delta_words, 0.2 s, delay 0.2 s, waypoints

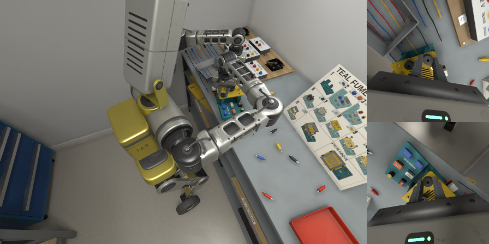R 139 685 617, 1 100 0, -90 1 43, 25. L 209 685 779, 0 100 0, 90 0 -43, 25. Base. Camera 1640, -9 83 55, 99 10 0

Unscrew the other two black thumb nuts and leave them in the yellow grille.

R up 1 ccw 47 tipleft 1 close 25 L up 1 ccw 47 close 24 B500500500
